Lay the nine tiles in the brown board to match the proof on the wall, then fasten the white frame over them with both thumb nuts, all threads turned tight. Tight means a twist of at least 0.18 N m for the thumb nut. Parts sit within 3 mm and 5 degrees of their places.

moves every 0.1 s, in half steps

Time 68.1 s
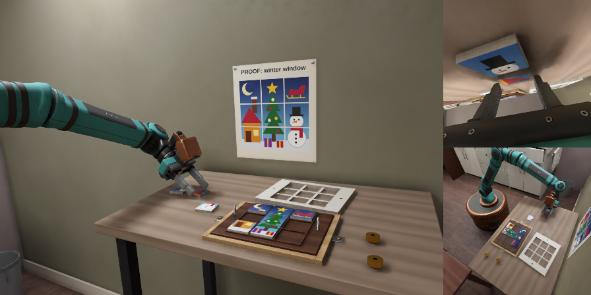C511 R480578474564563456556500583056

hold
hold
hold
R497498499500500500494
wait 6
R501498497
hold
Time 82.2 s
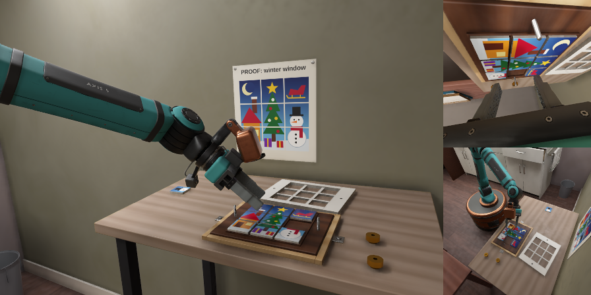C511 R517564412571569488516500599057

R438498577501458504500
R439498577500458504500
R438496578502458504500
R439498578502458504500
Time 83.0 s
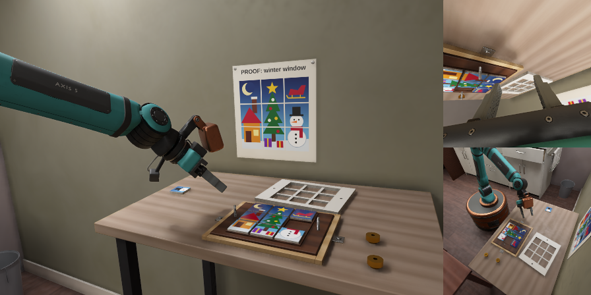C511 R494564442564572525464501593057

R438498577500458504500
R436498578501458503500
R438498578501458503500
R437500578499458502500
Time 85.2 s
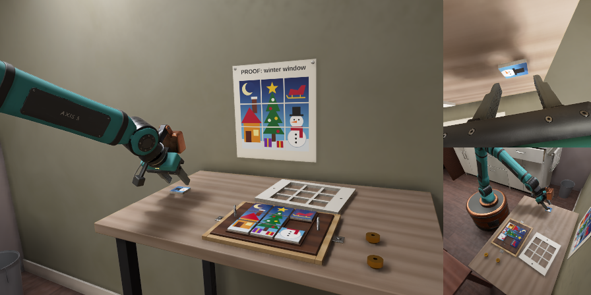C511 R464574484531573561411500545057

R504520512
R500516504
R498510501
R497506499
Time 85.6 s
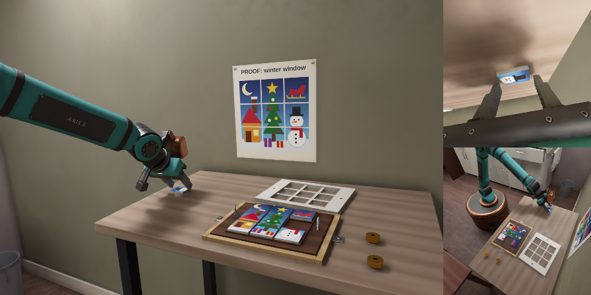C511 R464577486531573561410500545057

hold
hold
hold
R499496498500500500486
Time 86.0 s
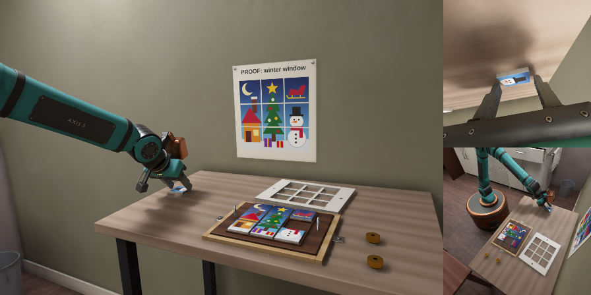C511 R464578485531573561410500545057

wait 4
R497498499500500500494
hold
hold
R499478498
R503456496500502500500
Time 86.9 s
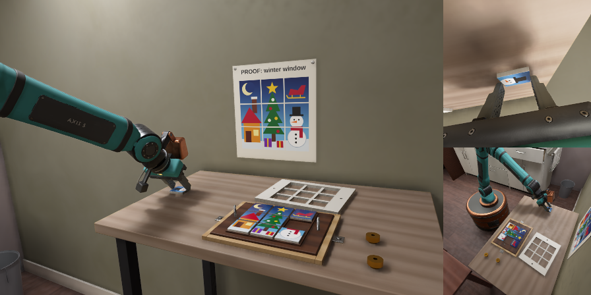C511 R464577485530573561410500545047

R517430480500510500500
R532422461500520500500
R550438444500532500500
R559466434500538500500
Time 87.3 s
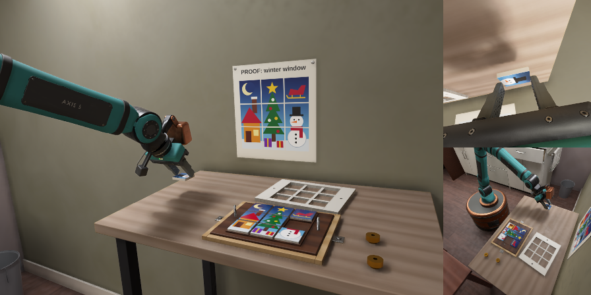C511 R470565479537574557416500555047

R564490430499542498500
R565498426500542497500
R565498425500542497500
R565498424499542499500
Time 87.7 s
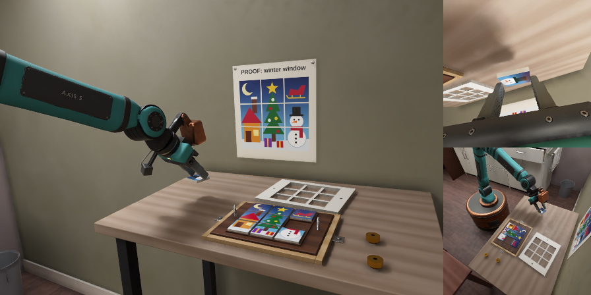C511 R483564466551573545434499575047

R565498426498542499500
R566498427500544500500
R564498425500544500500
R565496426498542499500
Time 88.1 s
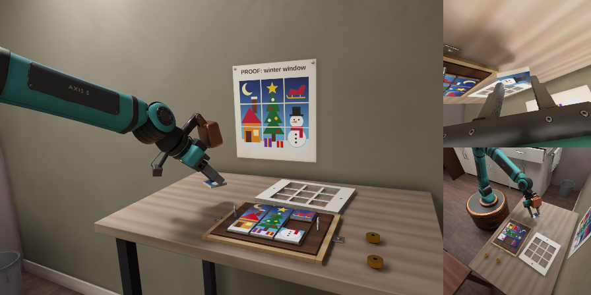C511 R495564452561574530457499590047

R564496424498542499500
R563498426498542499500
R563498426499542497500
R563500427499542498500
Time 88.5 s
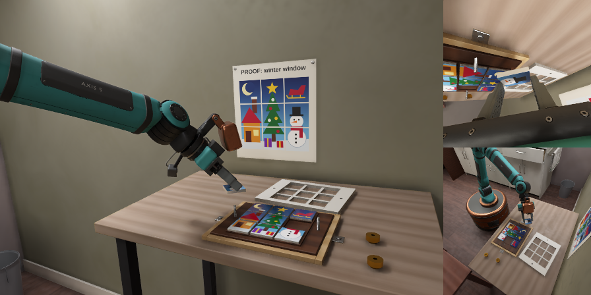C511 R508564438567574512483500599047

R563498426500542500500
R564498426500542500500
R562498426498542500500
R563498426498542498500
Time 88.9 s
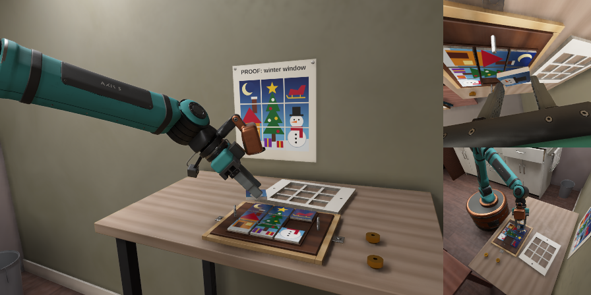C511 R520564424567574493511499599047

R563498427498542500500
R562500428500542500500
R556504434500538500500
R548510440499534498500
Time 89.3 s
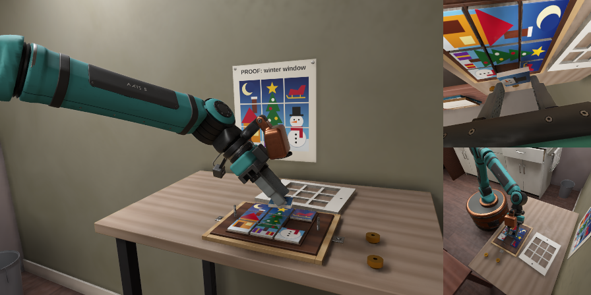C511 R532564410563574476537499593047

R534522456497526499500
R522530470497518499500
R510530484
R502520492
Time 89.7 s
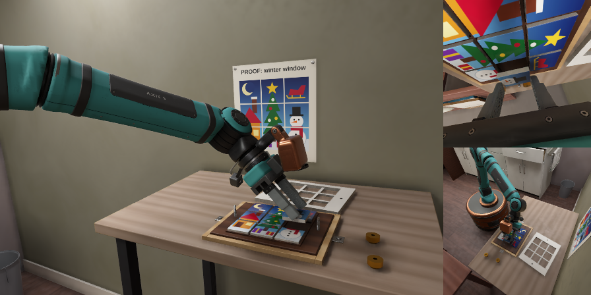C511 R538570404559573466549500587047

hold
hold
R497498502
hold
